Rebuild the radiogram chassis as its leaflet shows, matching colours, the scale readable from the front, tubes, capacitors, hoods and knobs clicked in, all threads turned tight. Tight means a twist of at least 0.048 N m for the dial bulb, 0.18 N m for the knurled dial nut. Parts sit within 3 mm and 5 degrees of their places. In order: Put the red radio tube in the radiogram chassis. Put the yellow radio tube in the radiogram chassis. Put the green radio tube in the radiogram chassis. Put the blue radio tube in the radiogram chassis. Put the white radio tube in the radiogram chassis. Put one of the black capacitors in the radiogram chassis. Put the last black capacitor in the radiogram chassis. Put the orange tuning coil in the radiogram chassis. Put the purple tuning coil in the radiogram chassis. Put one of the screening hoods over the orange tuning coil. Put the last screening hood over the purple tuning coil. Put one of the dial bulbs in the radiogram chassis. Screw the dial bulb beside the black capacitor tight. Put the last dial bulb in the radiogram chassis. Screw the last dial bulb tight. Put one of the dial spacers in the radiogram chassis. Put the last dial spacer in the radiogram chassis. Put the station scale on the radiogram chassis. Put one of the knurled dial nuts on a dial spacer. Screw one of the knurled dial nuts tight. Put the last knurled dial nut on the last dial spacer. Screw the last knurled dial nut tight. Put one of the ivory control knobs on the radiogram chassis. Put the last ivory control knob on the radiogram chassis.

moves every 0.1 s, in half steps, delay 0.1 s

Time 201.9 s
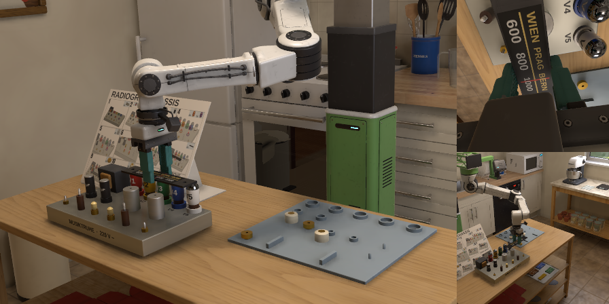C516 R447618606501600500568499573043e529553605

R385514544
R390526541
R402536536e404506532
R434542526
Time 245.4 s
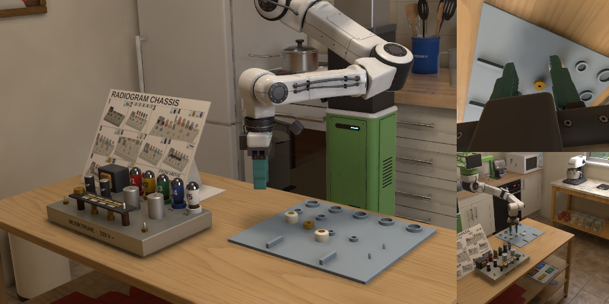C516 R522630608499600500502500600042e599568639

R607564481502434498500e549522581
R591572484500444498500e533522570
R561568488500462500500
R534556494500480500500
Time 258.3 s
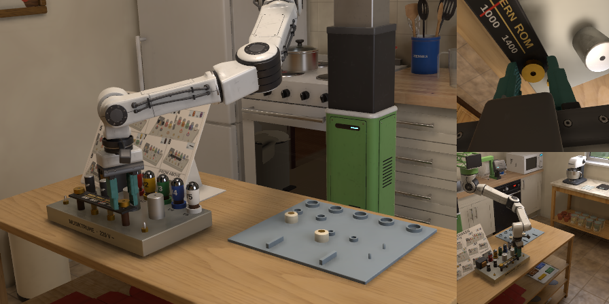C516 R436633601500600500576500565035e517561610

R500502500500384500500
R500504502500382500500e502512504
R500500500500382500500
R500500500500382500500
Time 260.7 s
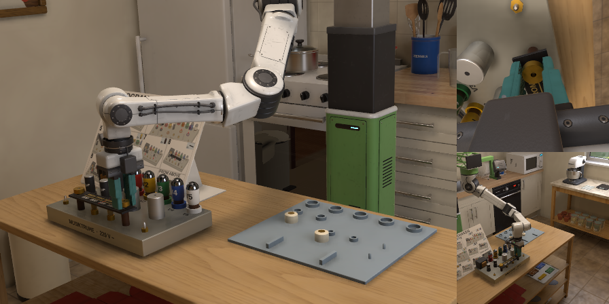C516 R436633601500600500408500461025e517573616

R502502500500618500500
R502502500500618500500e501476486
R502502500500618500500
R502502500500616500500
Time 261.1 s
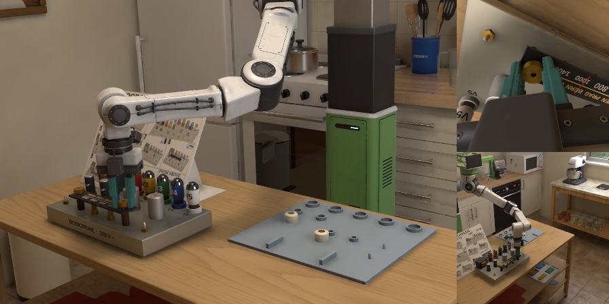C516 R436633601500600500406500533025e517569614

R502502500500616500500e501476488
R502502500500618500500
R502502500498618500500
R502502500498618500500e499478490
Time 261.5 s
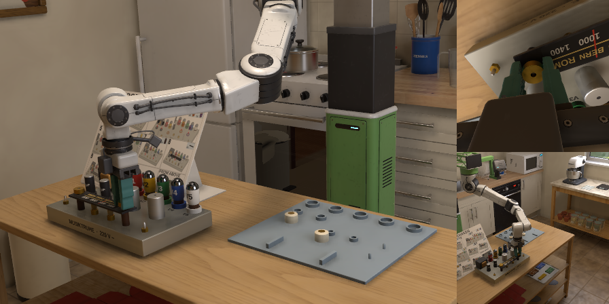C516 R436633601500600500461500592025e517565612

R502502500500618500500
R502502500500618498500
R502502500498616500500e497478490
R502502500498616500500
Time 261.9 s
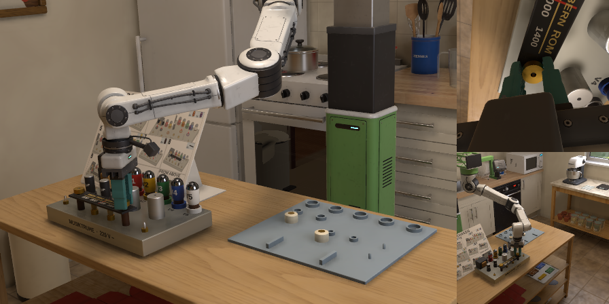C516 R436633601500600500552500586025e517561610

R502502498498618500500
R502502498498618500500
R502502498498618500500e497480492
R502502498498618500500
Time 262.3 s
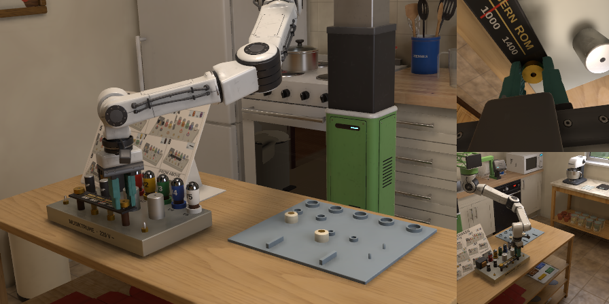C516 R436633601500600500598500519025e516558609

R502502498498618500500
R502502498500616500500e498482494
R502502498500616500500
R500502498498610500510
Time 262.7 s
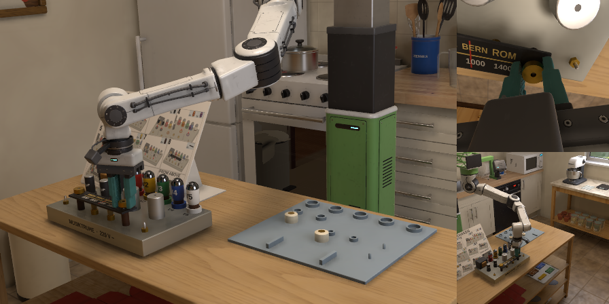C516 R436633601500600501586500449025e516555608

R500502498498572500500
R500502498500530500500
hold
hold
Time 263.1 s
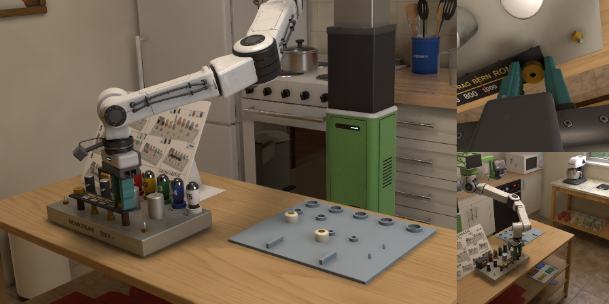C516 R436633601500600500556500417035e516555608

hold
hold
hold
R500502502500454500500e502498500
R500502502500408500500
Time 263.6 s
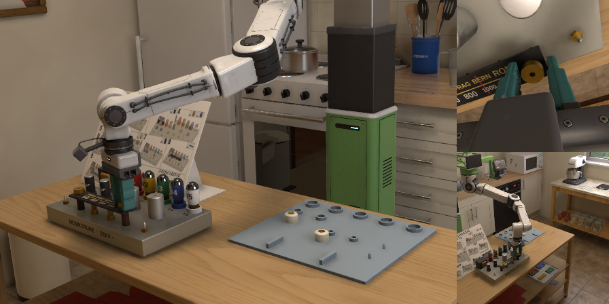C516 R436633601500600500565500424035e516555608

R500502500500384500500
R500502500500382500500e504506502
R500502500500382500500
R500500500500382500500
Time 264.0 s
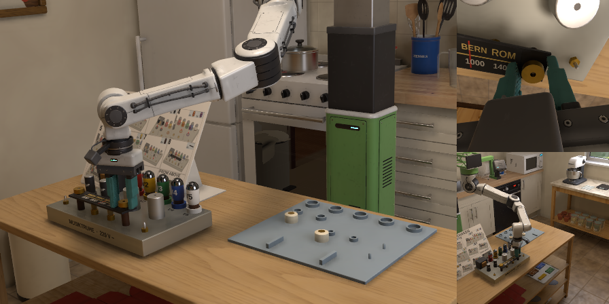C516 R436633601500600500600500497035e516557609

R500502500500382500500e502510502
R500502500500384500500
R500502500500384498500
R502502500500382498500e502510504
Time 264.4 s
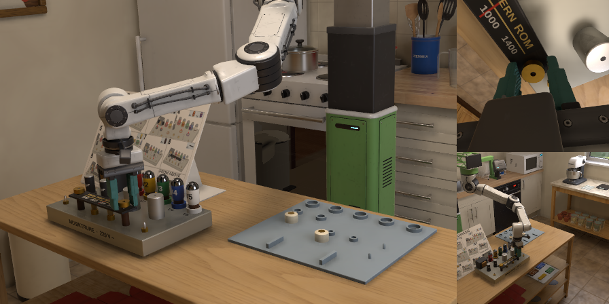C516 R436633601500600500569500572035e517560610

R500502500500382500500
R500502502500382500500
R500502502500384500500e502512506
R500502500500384500500
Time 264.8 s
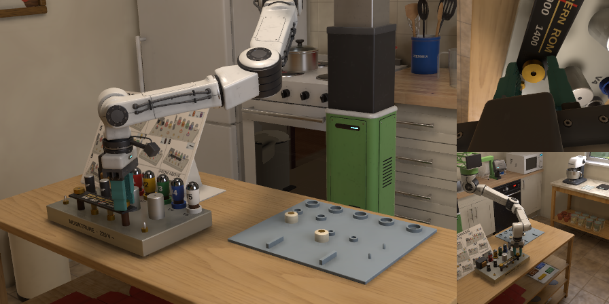C516 R436633601500600500503500600035e517564611

R500502500500382500500
R500502500500382500500e502516506
R500502500500382500500
R500500500500382500500
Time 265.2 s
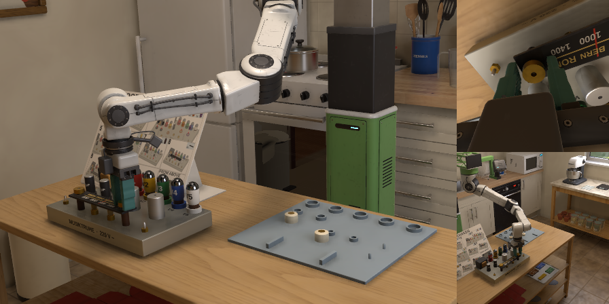C516 R436633601500600500421500561035e517567613

R500502502500384500500e501516508
R500502500500384500500
R500502500500382500500
R500502502500382500500e499518512
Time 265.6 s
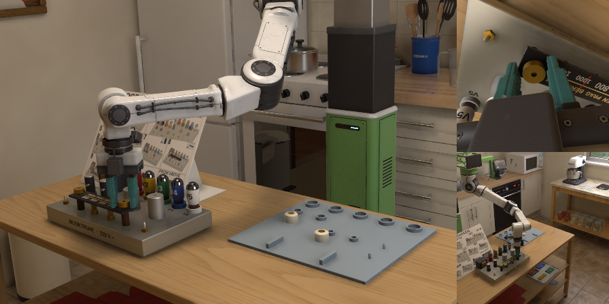C516 R436633601500600500402500482035e518572615

R500502500500384500500
R500502500500384500486
R500504500500382500500e499520512
R500502500500390500500
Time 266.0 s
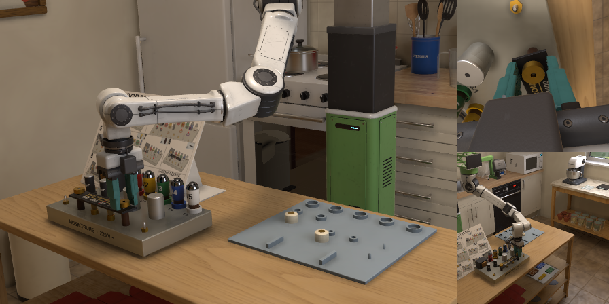C516 R436633601500600500439500421035e517576618

R502502500500428500500
R500502500500480500500
R500500500498542500500
R500500500498590500500e503476484
